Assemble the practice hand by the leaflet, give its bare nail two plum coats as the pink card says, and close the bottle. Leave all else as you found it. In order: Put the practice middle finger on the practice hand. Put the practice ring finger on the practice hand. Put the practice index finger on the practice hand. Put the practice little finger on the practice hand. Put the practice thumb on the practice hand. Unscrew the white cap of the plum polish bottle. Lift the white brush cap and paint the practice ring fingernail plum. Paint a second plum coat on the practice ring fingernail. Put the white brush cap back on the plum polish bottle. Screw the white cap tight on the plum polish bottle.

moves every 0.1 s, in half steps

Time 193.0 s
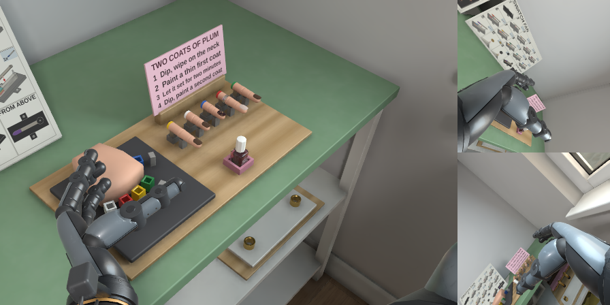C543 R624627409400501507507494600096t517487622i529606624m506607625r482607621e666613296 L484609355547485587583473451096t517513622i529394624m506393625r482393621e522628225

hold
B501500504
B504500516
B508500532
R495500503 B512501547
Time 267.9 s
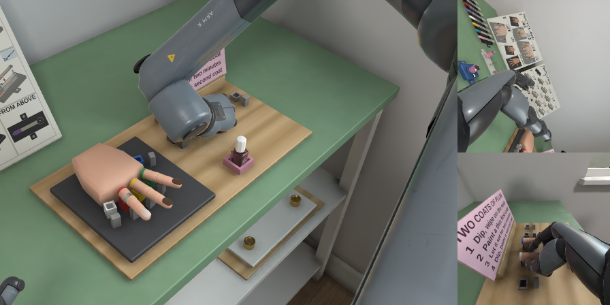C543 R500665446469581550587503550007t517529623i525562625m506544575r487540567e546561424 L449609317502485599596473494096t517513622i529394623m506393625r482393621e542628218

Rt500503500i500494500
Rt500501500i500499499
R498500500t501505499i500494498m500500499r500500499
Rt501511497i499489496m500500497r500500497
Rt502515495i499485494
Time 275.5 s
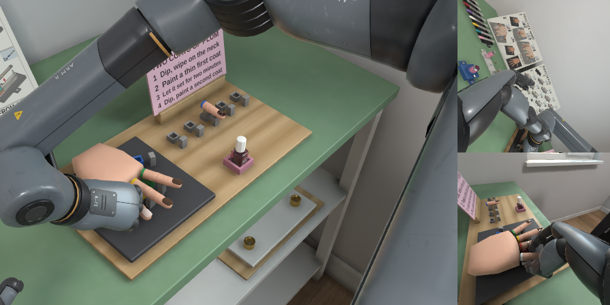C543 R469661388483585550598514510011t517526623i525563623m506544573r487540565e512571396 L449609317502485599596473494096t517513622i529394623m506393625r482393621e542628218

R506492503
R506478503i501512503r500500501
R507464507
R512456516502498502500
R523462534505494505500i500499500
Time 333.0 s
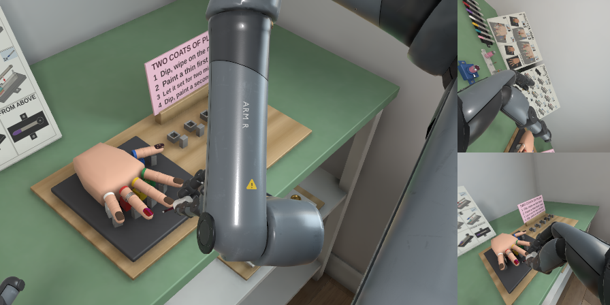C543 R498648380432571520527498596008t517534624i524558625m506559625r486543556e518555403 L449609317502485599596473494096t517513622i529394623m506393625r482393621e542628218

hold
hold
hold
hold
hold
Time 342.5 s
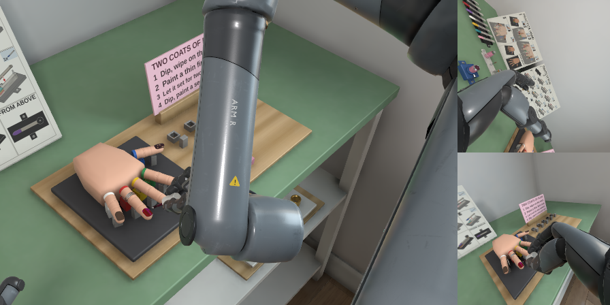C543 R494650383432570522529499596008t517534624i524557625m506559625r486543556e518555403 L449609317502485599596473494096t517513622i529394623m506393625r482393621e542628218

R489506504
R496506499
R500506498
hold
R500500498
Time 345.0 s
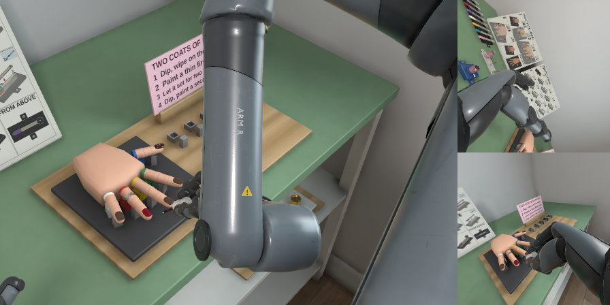C543 R498648380432570523530498595008t517534623i524558625m506559625r486543556e516555401 L449609317502485599596473494096t517513622i529394623m506393625r482393621e542628218

hold
hold
hold
R500498500
R507494507501500496500
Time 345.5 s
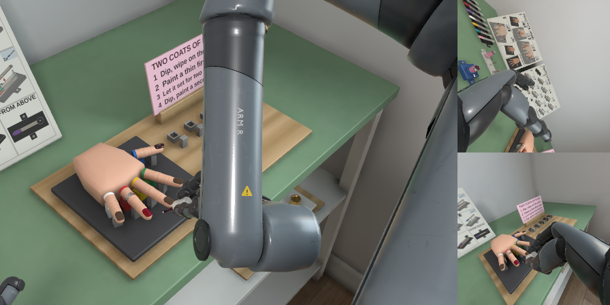C543 R498648380432570523530498595008t517534623i524558625m506559625r486543556e516555401 L449609317502485599596473494096t517513622i529394623m506393625r482393621e542628218

R515488519501498494500
R523482534500492488500
R529482547499490482500
R528484553500486478500t501515495i500491497
R523488557500484474500t502516495m500492497
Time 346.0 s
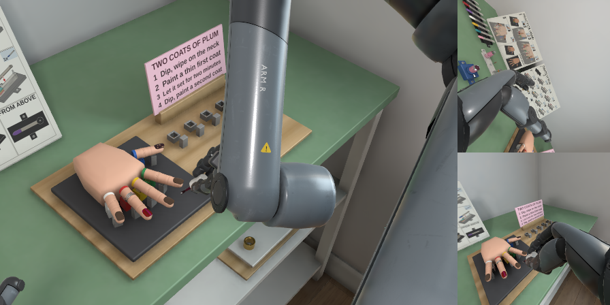C543 R503645388439577519523495597008t517534623i524558625m506559625r486543556e525542407 L449609317502485599596473494096t517513622i529394623m506393625r482393621e542628218

R521490556501484472500t502518493i499490496m500491496
R521492554501484472500t502520493i499489496m500490496
R520492552501484472500
R519492554501484472500t503520493e580456519
R520492552501484472500e627492552
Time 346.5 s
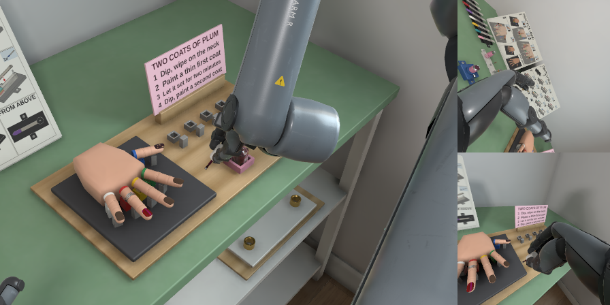C543 R510643405461591510503491600007t517534623i524558625m506559625r486543556e544526411 L449609317502485599596473494096t517513622i529394623m506393625r482393621e542628218

R520494552499484471500e662524563
R521496554498484473500t503518494i499490496m500491496e662540547
R522496552500482474500t502514496i500492497m500493497e644544526
R518494550501482472500e620542510
R516494549500484474500t502516494m500492496e595538500
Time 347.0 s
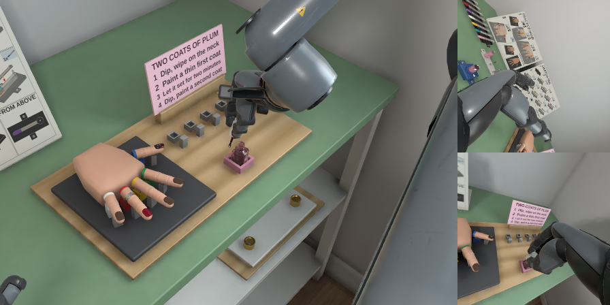C543 R516641418482598506487492599008t517534624i524558625m506559625r486543556e584535422 L449609317502486599596473494096t517513622i529394623m506393625r482393621e542628218

R514500541499488480500t502515495m500493497e561530496
R513510533500490486500e535522498
R511516522501494492500e514516502
R510518514501498496500e504510503
R505512505
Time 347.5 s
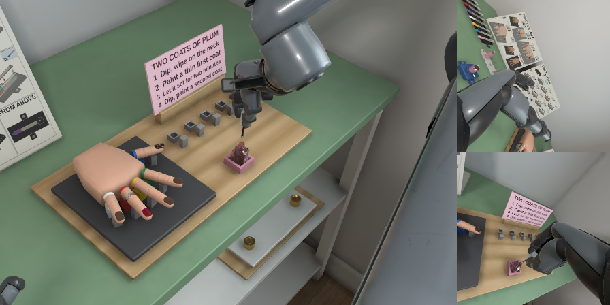C543 R520644428497600505477495597008t517534623i524558625m506559625r486543556e593541421 L449609317502485599596473494096t517513622i529394623m506393625r482393621e542628218

hold
hold
hold
hold
hold
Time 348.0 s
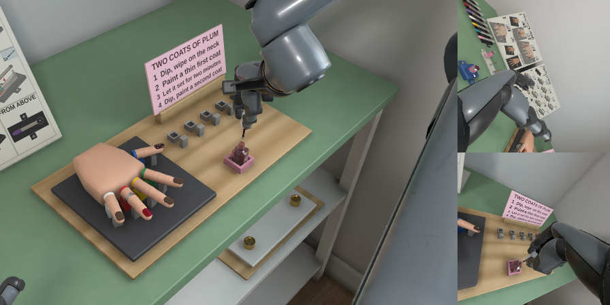C543 R520644428497600505477494597008t517534623i524558625m506559625r486543556e593541422 L449609317502485599596473494096t517513622i529394623m506393625r482393621e542628218

hold
hold
hold
hold
R500504500
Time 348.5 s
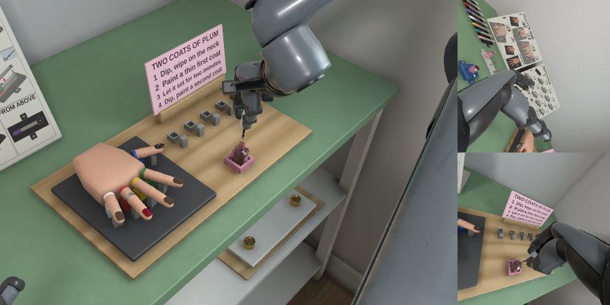C543 R520644428497600505477494597008t517534623i524558625m506559625r486543556e593541422 L449609317502485599596473494096t517513622i529394623m506393625r482393621e542628218

R498508502498498500500
R496510501
R498512500e493504505
R500512500
R502510500
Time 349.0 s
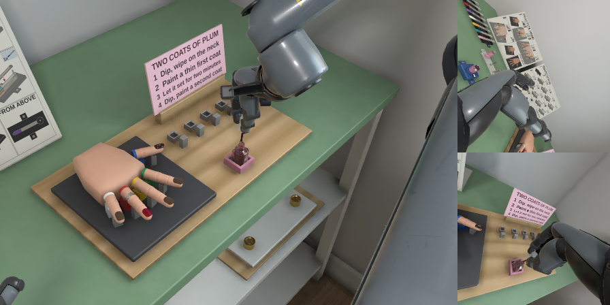C543 R520647428497600504476495597008t517534623i524558625m506559625r486543556e591541422 L449609317502485599596473494096t517513622i529394623m506393625r482393621e542628218

R500510500
R498512500
R498510500
R500510500
R500510500e495508505
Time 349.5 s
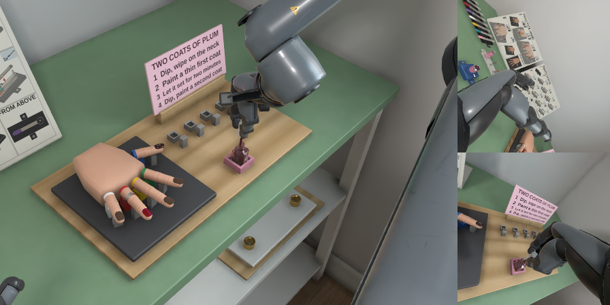C543 R520650428497600504476495597008t517534623i524558625m506559625r486543556e587541423 L449609317502485599596473494096t517513622i529394623m506393625r482393621e542628218

R500510500
R502512500
R500512498
R500510498
R498510500
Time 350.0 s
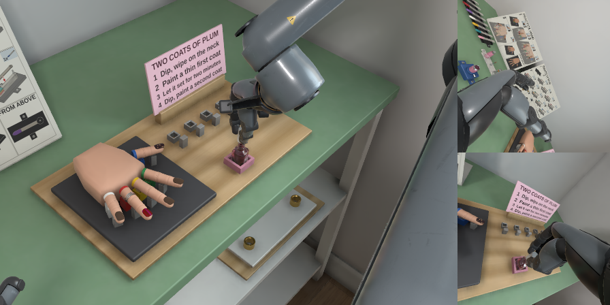C543 R520653428497600504476495597008t517534623i524558625m506559625r486543556e584543424 L449609317502485599596473494096t517513622i529394623m506393625r482393621e542628218

R500508500e500508502
Re506506501
hold
R500500500
R500502500498498500500
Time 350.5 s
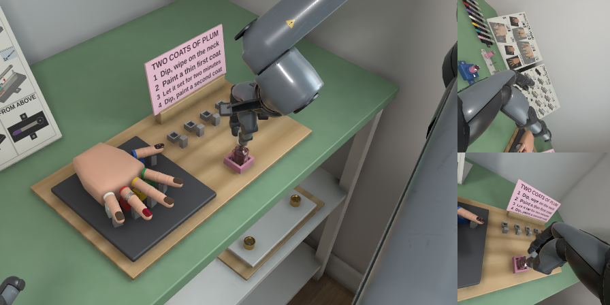C543 R520654428497600504476495597008t517534623i524558625m506559625r486543556e584544425 L449609317502485599596473494096t517513622i529394623m506393625r482393621e542628218

hold
R500500500500500500500
hold
hold
hold
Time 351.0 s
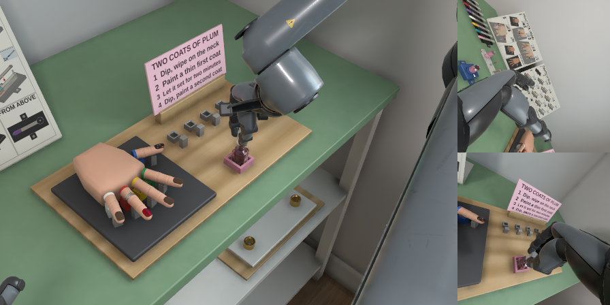C543 R520655428497600503475496597008t517534623i524558625m506559625r486543556e584544425 L449609317502485599596473494096t517513622i529394623m506393625r482393621e542628218

hold
hold
hold
hold
hold
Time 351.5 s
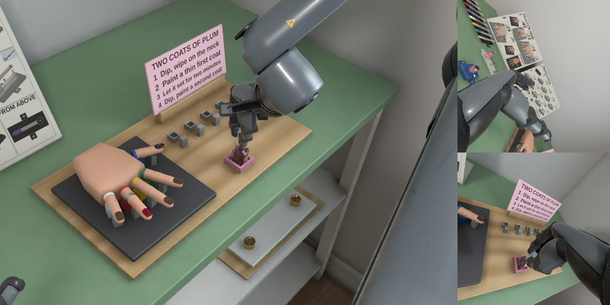C543 R520655428497600503475496597008t517534623i524558625m506559625r486543556e584544425 L449609317502485599596473494096t517513622i529394623m506393625r482393621e542628218

hold
hold
hold
hold
hold
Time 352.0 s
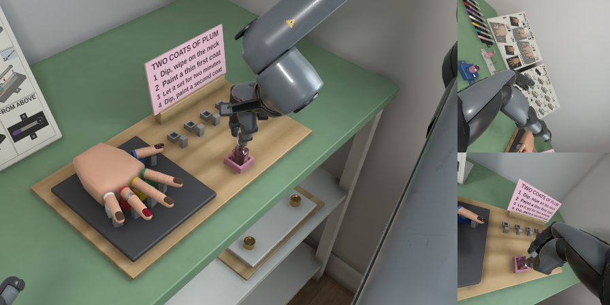C543 R520655428497600503475496597008t517534623i524558625m506559625r486543556e584544425 L449609317502485599596473494096t517513622i529394623m506393625r482393621e542628218

hold
hold
hold
hold
hold
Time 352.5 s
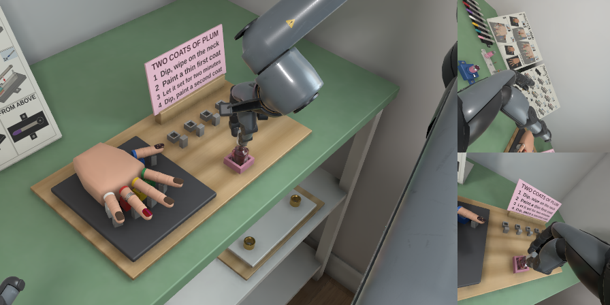C543 R520655428497600503475496597008t517534623i524558625m506559625r486543556e584544425 L449609317502485599596473494096t517513622i529394623m506393625r482393621e542628218

hold
hold
hold
hold
hold
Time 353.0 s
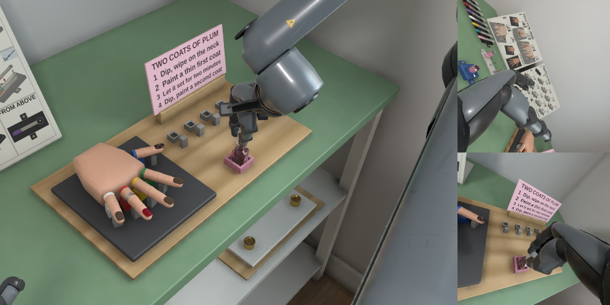C543 R520655428497600503475496597008t517534623i524558625m506559625r486543556e584544425 L449609317502485599596473494096t517513622i529394623m506393625r482393621e542628218

hold
hold
hold
hold
Rt503514495m500492496
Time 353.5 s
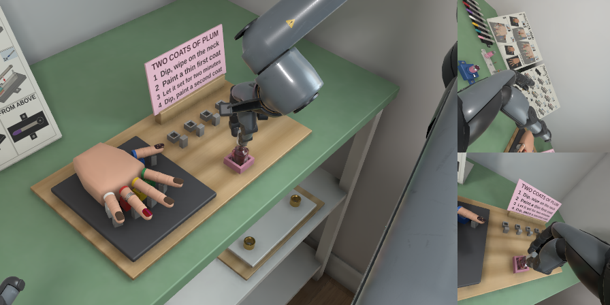C543 R520655428497600503475496597008t517534623i524558625m506559625r486543556e584544425 L449609317502485599596473494096t517513622i529394623m506393625r482393621e542628218

hold
hold
hold
hold
hold
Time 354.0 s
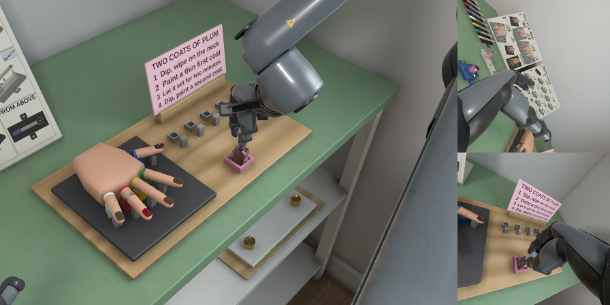C543 R520655428497600503475496597008t518534623i524558625m506558624r486543556e584544425 L449609317502485599596473494096t517513622i529394623m506393625r482393621e542628218

hold
hold
hold
hold
hold
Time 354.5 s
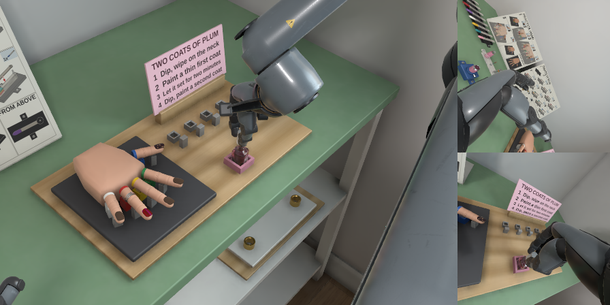C543 R520655428497600503475496597008t518534623i524558625m506558624r486543556e584544425 L449609317502485599596473494096t517513622i529394623m506393625r482393621e542628218

hold
hold
Rt501514496m500493497
hold
hold
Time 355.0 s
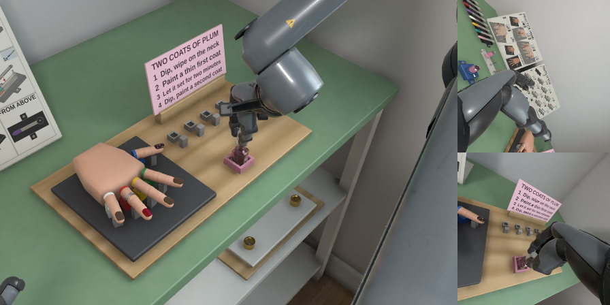C543 R520655428497600503475496597008t517533623i524557625m506558625r486543556e584544425 L449609317502485599596473494096t517513622i529394623m506393625r482393621e542628218

hold
hold
hold
hold
hold
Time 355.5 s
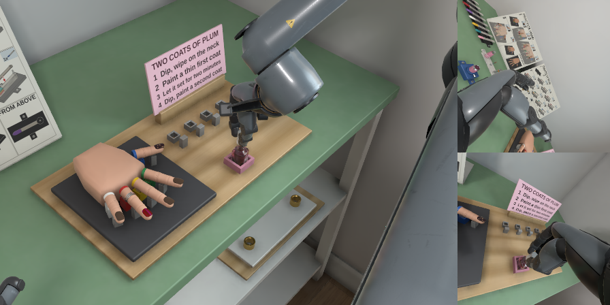C543 R520655428497600503475496597008t517533624i524557625m506558625r486543556e584544425 L449609317502485599596473494096t517513622i529394623m506393625r482393621e542628218

hold
hold
hold
hold
hold
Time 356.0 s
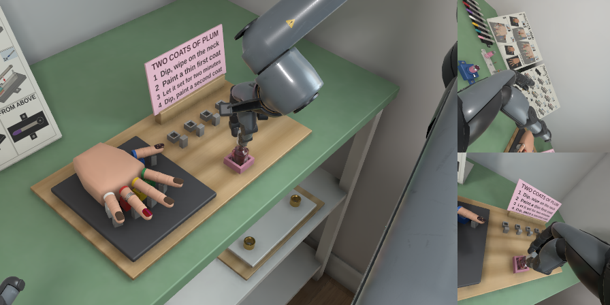C543 R520655428497600503475496597008t517533624i524557625m506558625r486543556e584544425 L449609317502485599596473494096t517513622i529394623m506393625r482393621e542628218

hold
hold
hold
hold
hold
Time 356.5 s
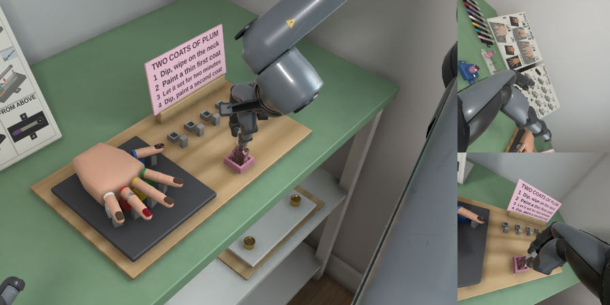C543 R520655428497600503475496597008t517533624i524557625m506558625r486543556e584544425 L449609317502485599596473494096t517513622i529394623m506393625r482393621e542628218

hold
hold
hold
hold
hold
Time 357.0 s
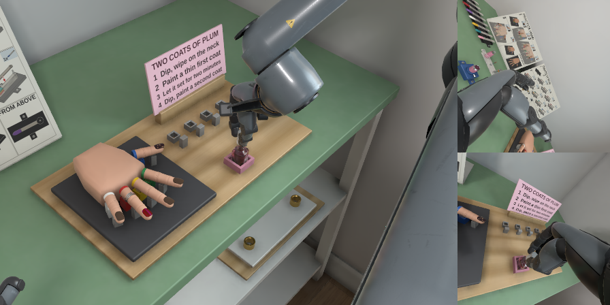C543 R520655428497600503475496597008t517533624i524557625m506558625r486543556e584544425 L449609317502485599596473494096t517513622i529394623m506393625r482393621e542628218

hold
hold
hold
hold
hold
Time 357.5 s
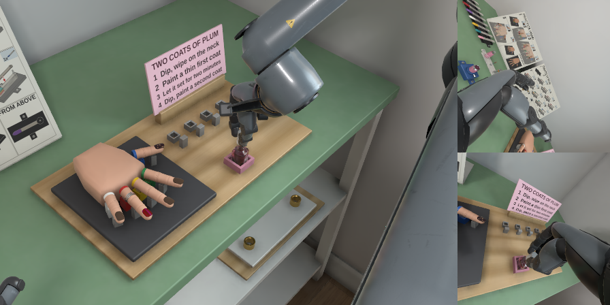C543 R520655428497600503475496597008t517533624i524557625m506558625r486543556e584544425 L449609317502485599596473494096t517513622i529394623m506393625r482393621e542628218

hold
hold
hold
hold
hold
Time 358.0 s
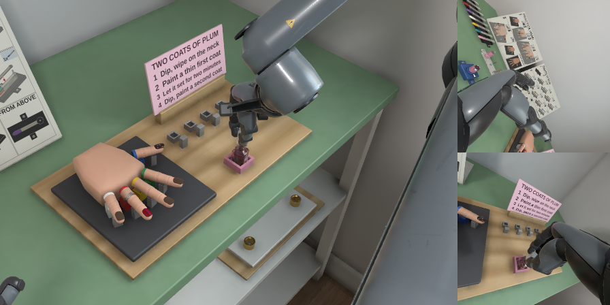C543 R520655428497600503475496597008t517533624i524557625m506558625r486543556e584544425 L449609317502485599596473494096t517513622i529394623m506393625r482393621e542628218

hold
hold
hold
hold
hold
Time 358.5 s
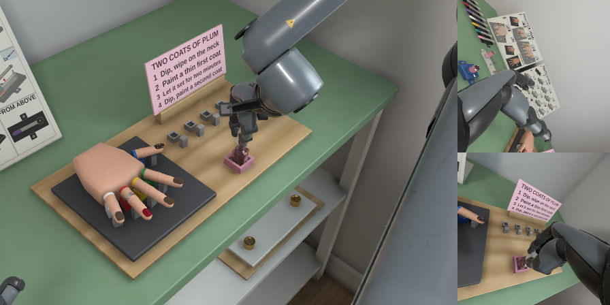C543 R520655428497600503475496597008t517533624i524557625m506558625r486543556e584544425 L449609317502485599596473494096t517513622i529394623m506393625r482393621e542628218

hold
hold
hold
hold
hold
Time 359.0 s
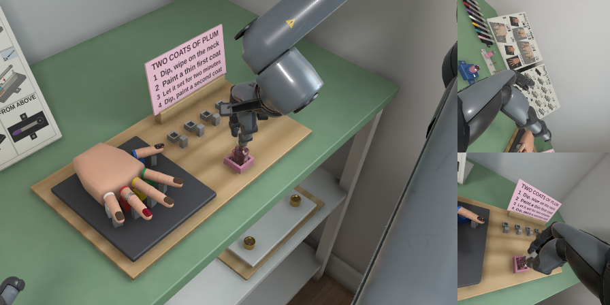C543 R520655428497600503475496597008t517533624i524557625m506558625r486543556e584544425 L449609317502485599596473494096t517513622i529394623m506393625r482393621e542628218

hold
hold
hold
hold
hold
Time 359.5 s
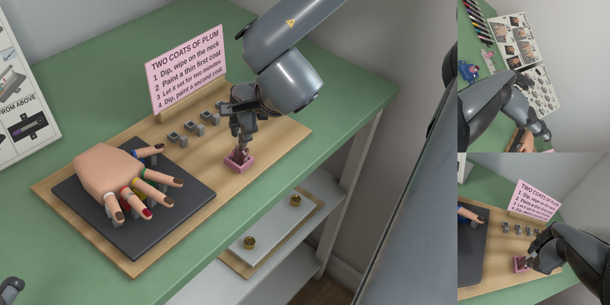C543 R520655428497600503475496597008t517533624i524557625m506558625r486543556e584544425 L449609317502485599596473494096t517513622i529394623m506393625r482393621e542628218

hold
hold
hold
hold
hold
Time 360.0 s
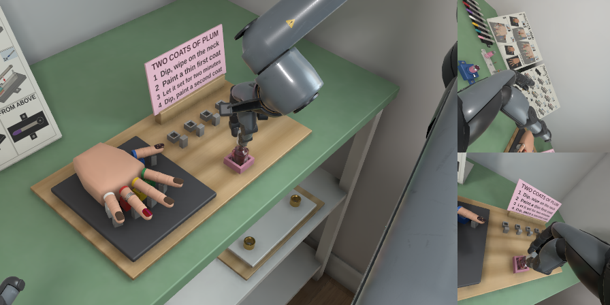C543 R520655428497600503475496597008t517533624i524557625m506558625r486543556e584544425 L449609317502485599596473494096t517513622i529394623m506393625r482393621e542628218

hold
Rt501515495m500494497
hold
hold
hold
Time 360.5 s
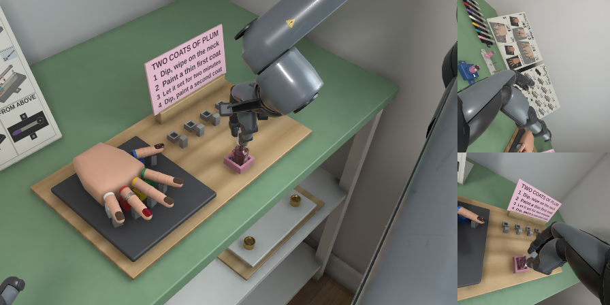C543 R520655428497600503475496597008t517534623i524557625m506559625r486543556e584544425 L449609317502485599596473494096t517513622i529394623m506393625r482393621e542628218

hold
hold
hold
hold
hold
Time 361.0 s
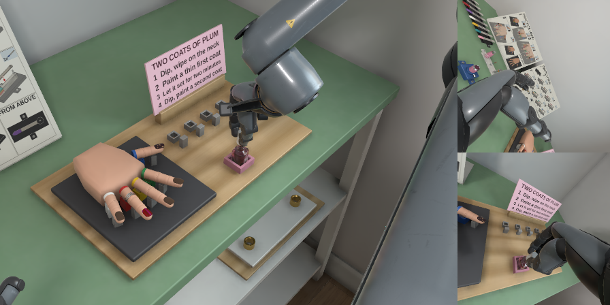C543 R520655428497600503475496597008t517534623i524557625m506559625r486543556e584544425 L449609317502485599596473494096t517513622i529394623m506393625r482393621e542628218

hold
hold
hold
hold
hold
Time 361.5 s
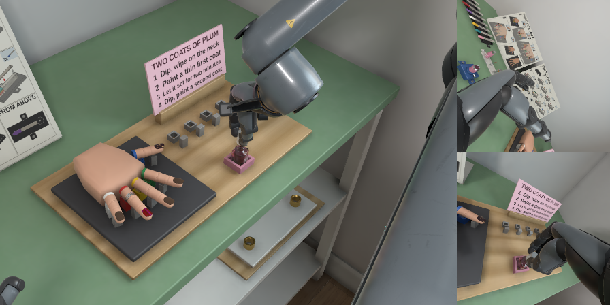C543 R520655428497600503475496597008t517534623i524557625m506559625r486543556e584544425 L449609317502485599596473494096t517513622i529394623m506393625r482393621e542628218

hold
hold
hold
hold
hold
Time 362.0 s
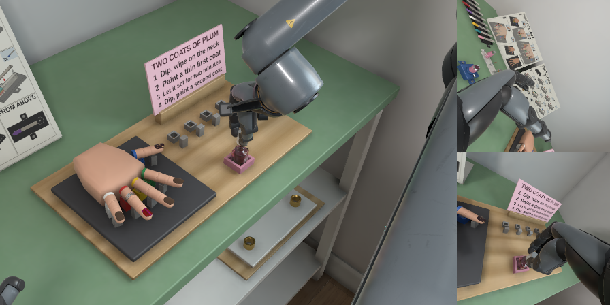C543 R520655428497600503475496597008t517534623i524557625m506559625r486543556e584544425 L449609317502485599596473494096t517513622i529394623m506393625r482393621e542628218

hold
hold
hold
hold
hold
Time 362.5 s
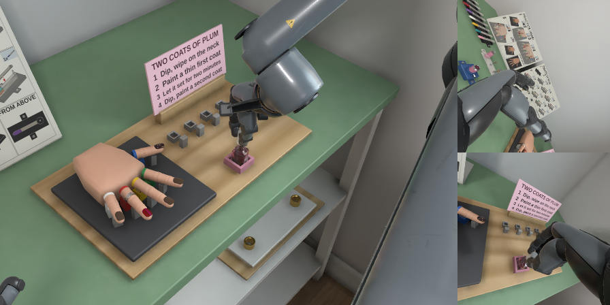C543 R520655428497600503475496597008t517534623i524557625m506559625r486543556e584544425 L449609317502485599596473494096t517513622i529394623m506393625r482393621e542628218

Rt503514495
hold
hold
hold
hold
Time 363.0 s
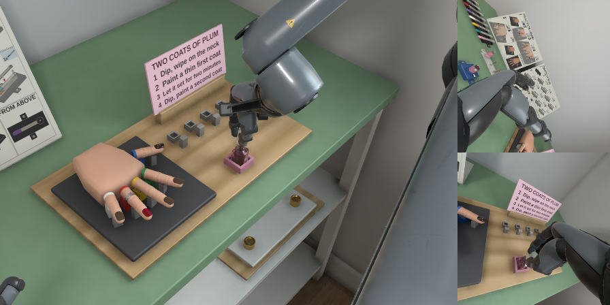C543 R520655428497600503475496597008t517534623i524557625m506559624r486543556e584544425 L449609317502485599596473494096t517513622i529394623m506393625r482393621e542628218

hold
hold
hold
hold
hold
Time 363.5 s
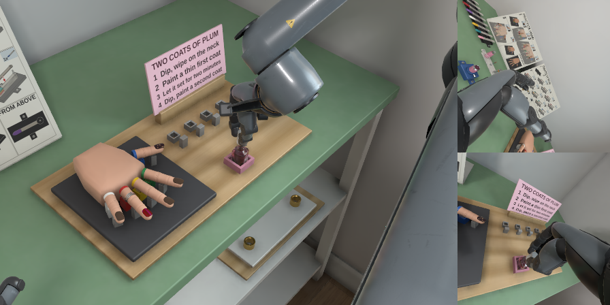C543 R520655428497600503475496597008t517534623i524557625m506559624r486543556e584544425 L449609317502485599596473494096t517513622i529394623m506393625r482393621e542628218

hold
hold
hold
hold
hold
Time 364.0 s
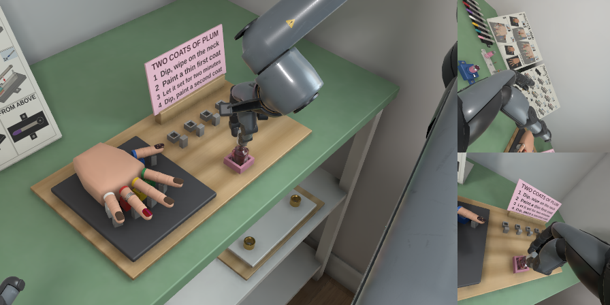C543 R520655428497600503475496597008t517534623i524557625m506559624r486543556e584544425 L449609317502485599596473494096t517513622i529394623m506393625r482393621e542628218

hold
hold
hold
hold
hold
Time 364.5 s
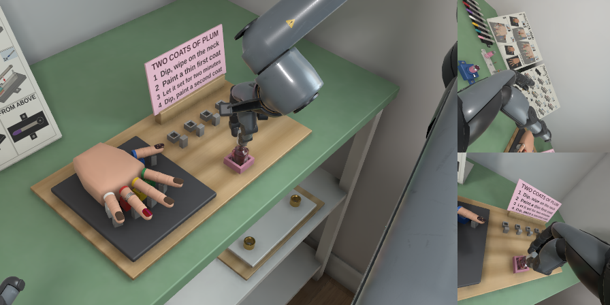C543 R520655428497600503475496597008t517534623i524557625m506559624r486543556e584544425 L449609317502485599596473494096t517513622i529394623m506393625r482393621e542628218

hold
hold
hold
hold
hold
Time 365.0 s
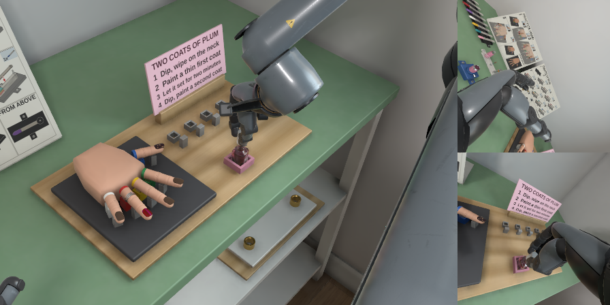C543 R520655428497600503475496597008t517534623i524557625m506559624r486543556e584544425 L449609317502485599596473494096t517513622i529394623m506393625r482393621e542628218

hold
hold
hold
hold
hold
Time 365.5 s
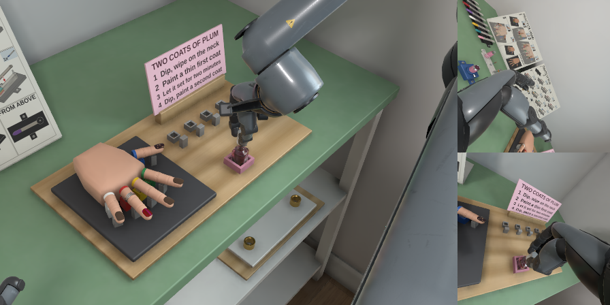C543 R520655428497600503475496597008t517534623i524557625m506559624r486543556e584544425 L449609317502485599596473494096t517513622i529394623m506393625r482393621e542628218

hold
hold
hold
hold
hold
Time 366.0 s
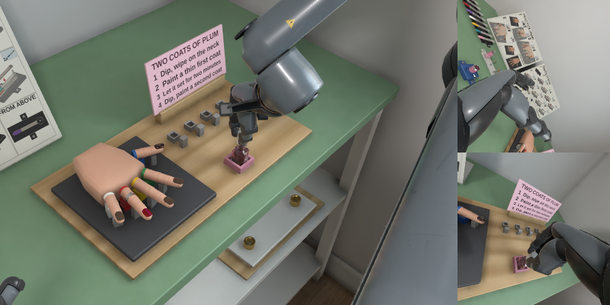C543 R520655428497600503475496597008t517534623i524557625m506559624r486543556e584544425 L449609317502485599596473494096t517513622i529394623m506393625r482393621e542628218

hold
hold
hold
hold
hold
